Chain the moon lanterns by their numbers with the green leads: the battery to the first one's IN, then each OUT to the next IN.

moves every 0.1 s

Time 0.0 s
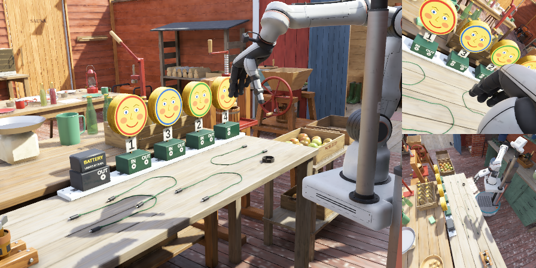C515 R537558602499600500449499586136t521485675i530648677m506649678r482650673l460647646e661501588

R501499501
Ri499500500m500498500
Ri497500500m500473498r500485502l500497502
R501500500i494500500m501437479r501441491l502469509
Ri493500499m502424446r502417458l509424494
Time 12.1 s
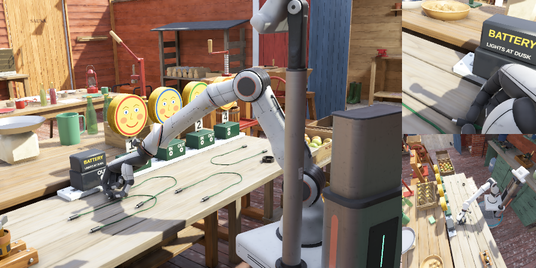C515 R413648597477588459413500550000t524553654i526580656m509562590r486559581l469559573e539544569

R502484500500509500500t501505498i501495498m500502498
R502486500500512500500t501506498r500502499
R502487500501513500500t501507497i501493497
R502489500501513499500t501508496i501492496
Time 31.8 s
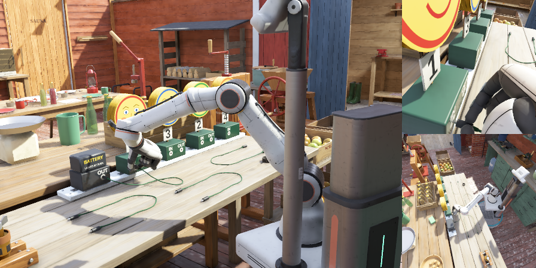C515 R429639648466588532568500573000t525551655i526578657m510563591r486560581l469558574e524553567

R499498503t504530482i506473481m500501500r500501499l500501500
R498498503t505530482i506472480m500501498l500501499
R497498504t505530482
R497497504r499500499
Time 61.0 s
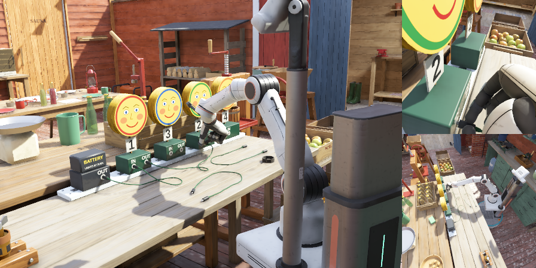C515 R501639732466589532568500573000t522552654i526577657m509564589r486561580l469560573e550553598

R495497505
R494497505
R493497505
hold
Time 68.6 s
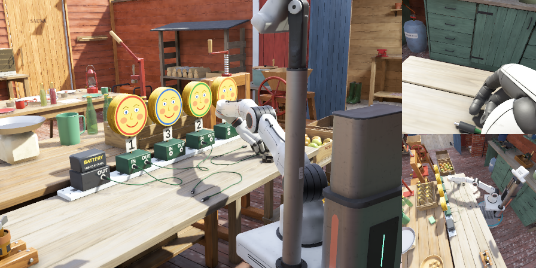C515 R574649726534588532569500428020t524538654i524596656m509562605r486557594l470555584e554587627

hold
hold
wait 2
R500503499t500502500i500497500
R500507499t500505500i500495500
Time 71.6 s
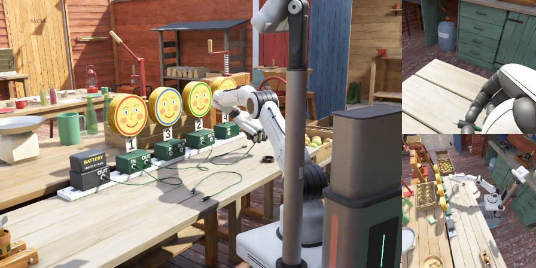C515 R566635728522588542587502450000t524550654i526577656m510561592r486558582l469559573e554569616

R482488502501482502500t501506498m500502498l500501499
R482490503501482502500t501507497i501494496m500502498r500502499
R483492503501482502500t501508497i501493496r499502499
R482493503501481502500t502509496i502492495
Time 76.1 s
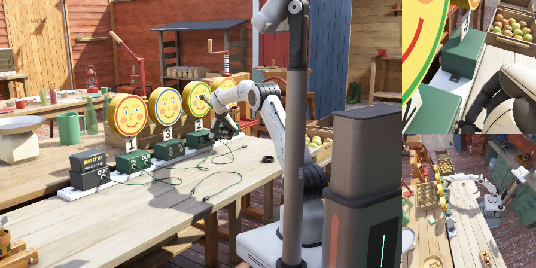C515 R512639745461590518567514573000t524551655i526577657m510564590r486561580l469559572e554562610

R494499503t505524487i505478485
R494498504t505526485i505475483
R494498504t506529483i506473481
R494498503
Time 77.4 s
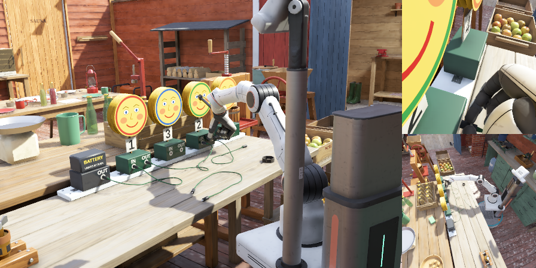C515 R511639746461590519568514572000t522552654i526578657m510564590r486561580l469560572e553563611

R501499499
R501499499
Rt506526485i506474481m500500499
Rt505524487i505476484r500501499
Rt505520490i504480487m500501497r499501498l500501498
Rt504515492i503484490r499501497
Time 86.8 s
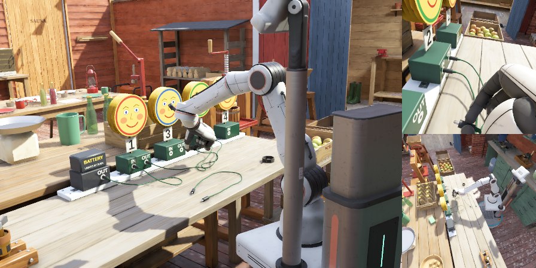C515 R487633689471588537577499563000t525551654i526577657m509564589r486561579l469559572e551541574

R470511487499491501500
R475510495500493501500t502509496i502492496
R481509502500496501500t502510496i502491495
R486506505500497501500t502508496i502492496
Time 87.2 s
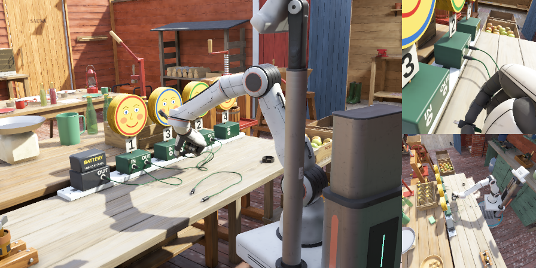C515 R473638684467588533569499572000t525551654i527577657m509564589r486561579l469559572e547543575

R493503504t502507497i501493497
R499500502t502506497i501494497
Rt501504498i500496498
hold
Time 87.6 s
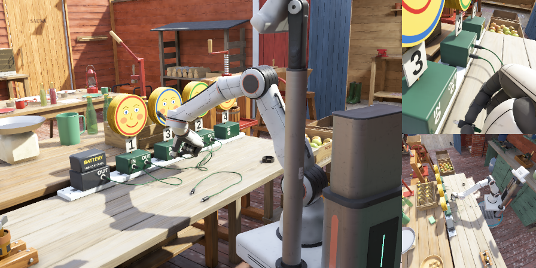C515 R471639685466588532568500573000t525551655i527577657m509564589r486561579l469559572e545544576

hold
hold
hold
R502498499
hold
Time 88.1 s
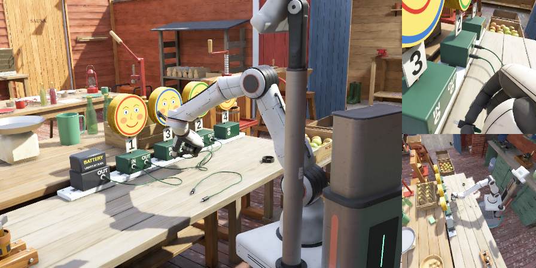C515 R471639685466588532568500573000t525551654i526577657m509564589r486561579l469559572e545544576

hold
R501499500
hold
R498498502498500498500
R493497506496499496500
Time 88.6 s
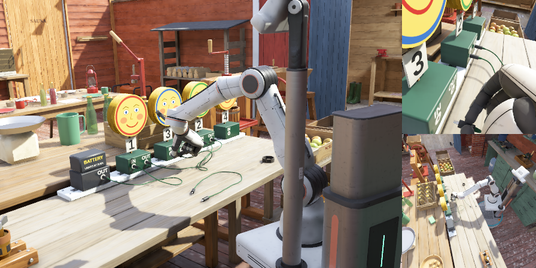C515 R471639686467589531568500573000t525551654i526577657m509564589r486561579l469559572e545544577

R491498507496498496500t501505498
R493499505
R495498504
R496498504
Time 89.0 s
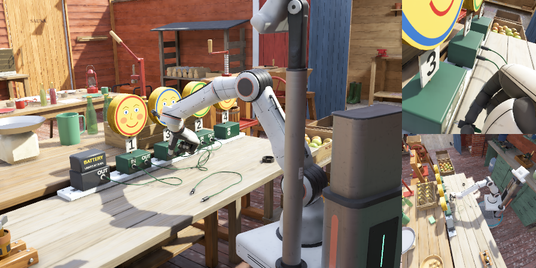C515 R467639688470591528567500574000t525551655i526577657m509564589r486561579l469559572e541547580

R496499504
R497500504
R498498503
R499499502
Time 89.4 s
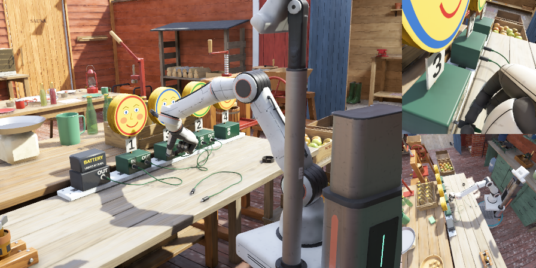C515 R465639690470591528567500574000t525551655i526577657m509564589r486561579l469559572e540548581

R499499501
hold
hold
Rt502506497i501494497
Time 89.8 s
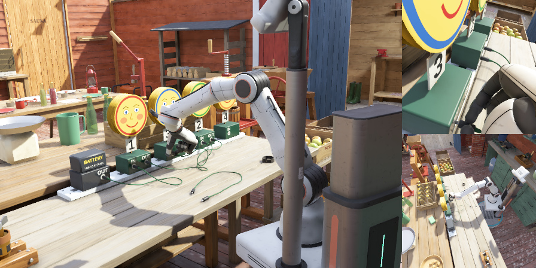C515 R465639690470591528567500574000t525551655i526577657m509564589r486561579l469559572e540548581

Rt501507497i501493497
Rt502509496i502492496
Rt503516492i503486491m500499502r500499501l501499501
R501498500t504526486i505477484r500499502l501499502
R499498501t505529483i506473481r500500501l500500501
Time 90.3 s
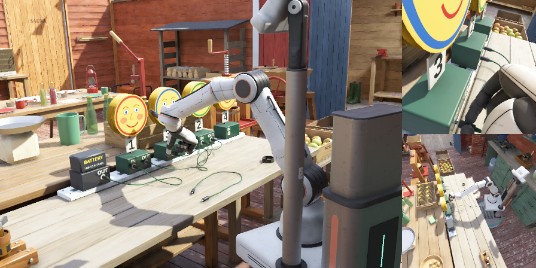C515 R465639690470591528567500574000t525551655i526577657m509563590r486560581l469558573e540548581

R498498502500501500500t504526486i505476484m500501499r499501498l500501499
R497498503500502500500t504522488i504479487m500501497l500501498
R496498503r500501498
R496498504t505524487i505477485m500500499r500501499
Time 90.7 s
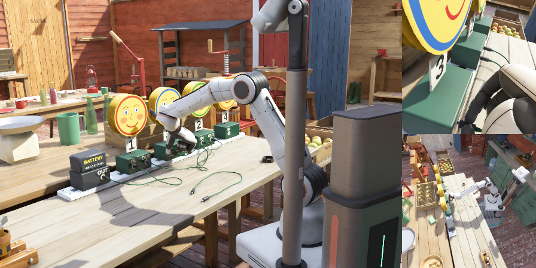C515 R464639691470591528568500573000t525551655i527577657m509564588r485561579l468559572e538549582

R495497504t505527484i505474482
R495498504t506530482i506473480m500500501
R495498505
R493497505
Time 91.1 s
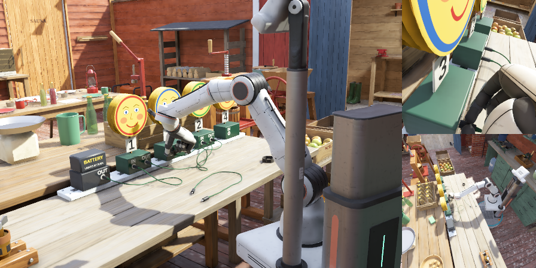C515 R463639691470591528568500573000t524552655i526577657m509564589r486561579l468560572e537550583

R492497506t505529483i507472480
R492497507
hold
R494497505
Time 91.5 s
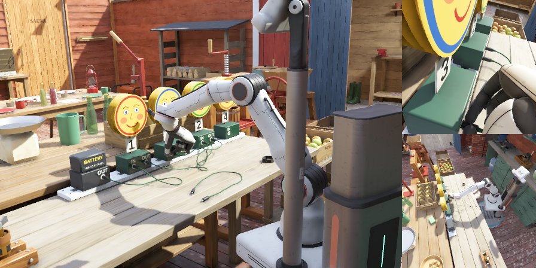C515 R462639692470591528569500573000t521552654i526578658m509564589r486561579l468560572e537551583

hold
hold
R497498503
R501498501
R502498500
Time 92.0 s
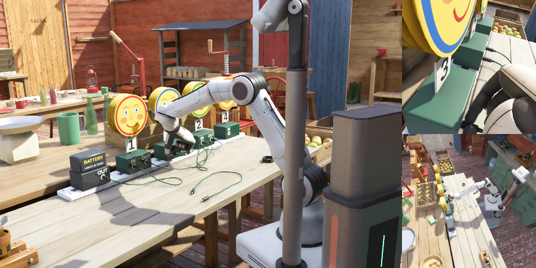C515 R463639692470591528568500573000t521552654i526578658m509564589r486561579l468560572e537550583

R503499499500500500500
hold
Rt507527484i506473480
Rt506523487i505476484m500501498r500501499l500501499
Rt505519490i504480487m500501497r500501497l500501498
Rt504515493i503484490
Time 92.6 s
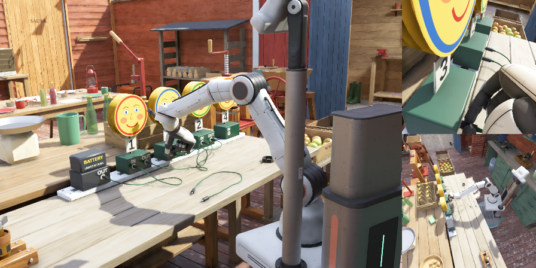C515 R463639692470591528568500573000t522552654i527577658m509565587r486562578l468560571e538550583

Rt503514493i502486491m500499500r499500500l501500500
Rm500499502l501499501
R503499499t504517491i503483489r500500502l501499502
Rt505520489i504480487m500500502
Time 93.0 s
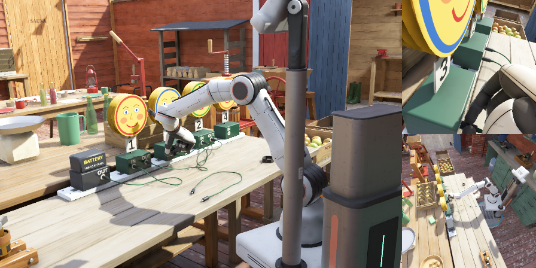C515 R463639692470591528568500573000t522552655i527577658m509564588r485562578l468560571e538550583

Rt505523487i504478485r500500501
Rt504526486i502476483
Rt506528483i505473480
Rt506529482i506472479
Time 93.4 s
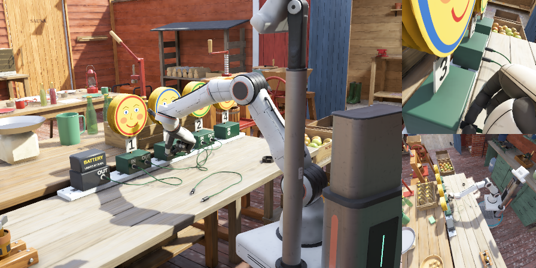C515 R463639692470591528568500573000t522552655i526577658m509564589r486562579l468560572e538550583

hold
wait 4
Rt504521488i504479486
R502498500t501507497i501493497
R502498499t500499500i500501500
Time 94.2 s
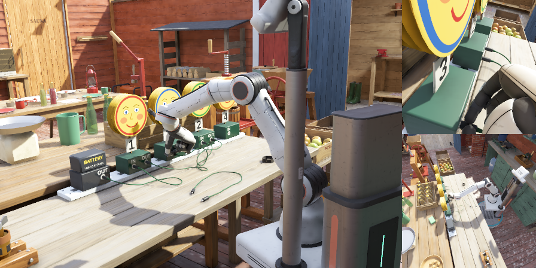C515 R463638692470591528568500573000t522551655i527577658m509564589r486562579l468560572e538550583

R503499498t500498500
R504500497500501500500t500498500i500502500
R504500497t500497500i500503500
R502499498500501500500t501494500i499509500m500499503r500499502l500499502
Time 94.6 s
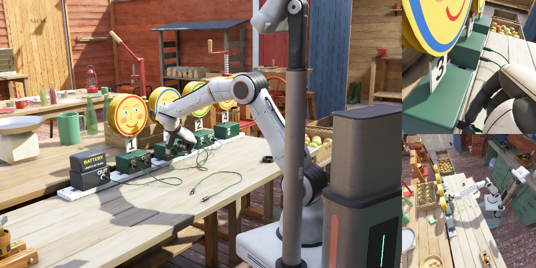C515 R464639691470591528569500572001t522549655i526579658m509564589r486562579l468560572e538549582

Rt502494500i499508499m500498509r500498506l500499504
Rt502498500i499505499m500497511r500495507l501497508
Rt501502500m500499510r500498508l501498505
Rm499500507r500500505l502497505
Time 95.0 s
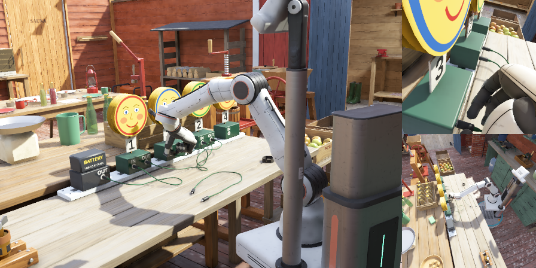C515 R464639691471591529569500572008t524545655i525587657m509561600r486557587l469557579e538549582

Rm499500503r500501505l502498504
Rm500500503r500500503
Rr500500503l500500502
Rr500499502l500501502
hold
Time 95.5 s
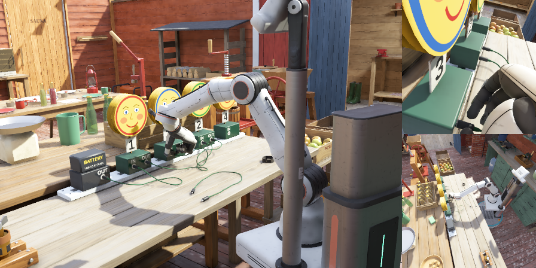C515 R464639691471591529569500572006t524547655i525587657m509561605r486557593l470555584e538549582

hold
R501499499t500505500i500494500
hold
R502499499i500494500
Rt500503500i501494500
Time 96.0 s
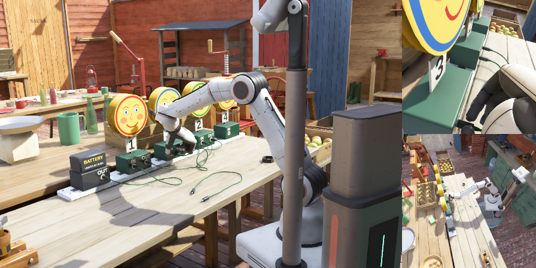C515 R464639691471591529569500572000t524551655i525582657m509561605r486557594l470556584e538549582

Rt500498500i501494500
Ri501494499
Rt501504498i501496497m500501499
Rm500501498r500500498l500500498
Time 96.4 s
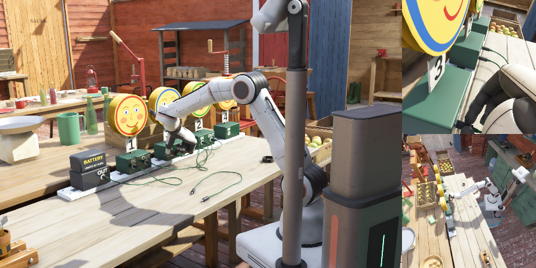C515 R464639691471591529569500572000t524550655i526577657m509561605r486557594l470556584e538549582

Rt501507498i501496498m500500497r500500497
Ri501495498m500500497r500501497l500501497
Ri501494497m500500496r500501497l501501497
R499499501t501507497i501493496m500500496r500501496l501501497
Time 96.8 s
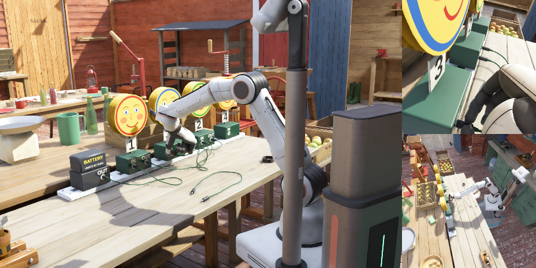C515 R464639691471591529569500572000t524551655i527578657m509562601r486558590l470556581e538549582

R497499502m500500496r500501496l501500497
R496498503t501508497i501492496l500500498
R496499503t502509496i501491495m500500498
R496499503
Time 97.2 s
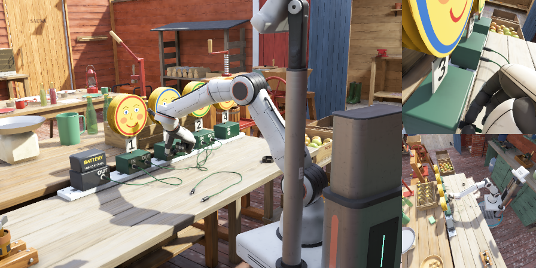C515 R463638691471591529570500572000t523551655i526578657m509562597r486559586l470557578e537550583

R496499503t503510496i502490495
R497498503i502490494
Rt503511495i502489494m500500501
Rt504511495
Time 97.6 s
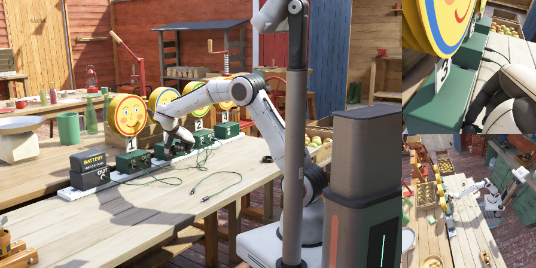C515 R462638692471591528570500572000t522551655i526578657m509562596r486559586l469557578e537551583

Rt504512495i502488493
Rt504512494
Rt505513494i503487492
hold
R500499500t505514493i503486491m500500499
R501499500
R502499499t504515493i502485491r500500499l501501499
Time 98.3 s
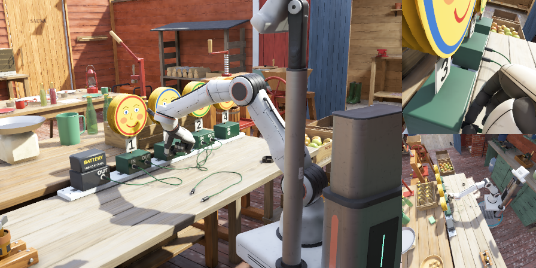C515 R462638692471591529569500572000t523551655i526578657m509562596r486559586l469557578e537551583

hold
Rt504517492i503484490m500501499r499501498
hold
Rt504517491i502483489l500500499
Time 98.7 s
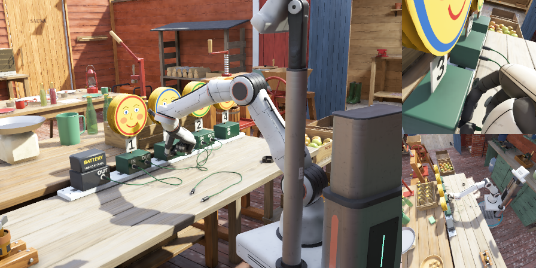C515 R464639691471591528570500571000t526551655i533577658m509563595r486559585l470558577e537550583

hold
Rt502515492m500500499
R503500499t503505498i501494497m500500499
R505500498t503499500i505500500m500500501l500500501
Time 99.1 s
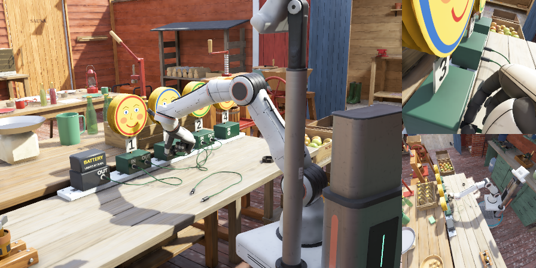C515 R463639692471591529569500572000t525551655i529577657m510563594r485559584l469558576e537550583

R505500498t503498500i505501500m500500501
Rt501497500i503502500
Rt500497500i502503500l501500500
Rt499495500i500509500m500499503r500499503l501500502
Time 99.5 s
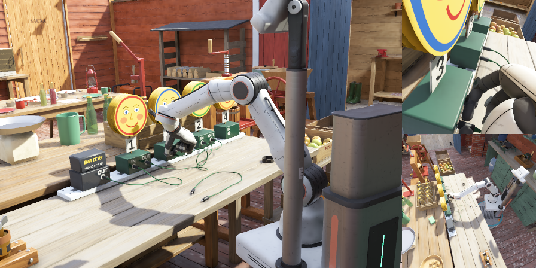C515 R464639691471591529570500572002t526548655i534579657m509563596r485559584l469558577e538550582

R502499500503499503500t499491500i497515500m500499506r501497504
R503500499505498505500t499494499i492516499m499499507r501497505l500500502
R503500498t499498499i494507499m499500506r500498504l500500502
R502499498i496500500r500500503l500500502
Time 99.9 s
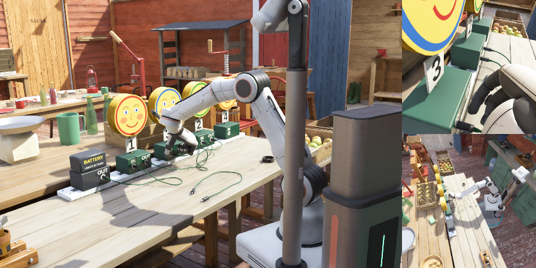C515 R464639691466588532568500573016t525541654i527595656m509562604r486556590l469558580e540548581

Ri498497500m500500502r500500503l500500502
R501499499r500501502l500500502
Rr500501502
Ri499499500l501499501
Rt500502500i500498500l501498502
Rt499504500i500495500l501498502
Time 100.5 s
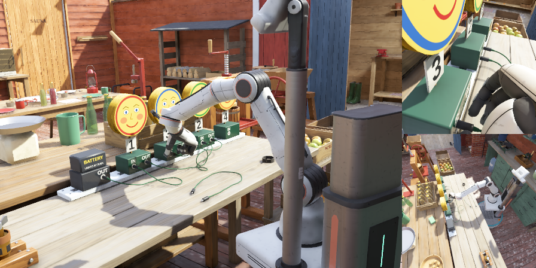C515 R464639691466589532568500573013t525542654i525592656m509562605r486557593l469557583e540548581

hold
Rt500503500i501495500
Rt500502500i500495500
Rt500502500i500495500
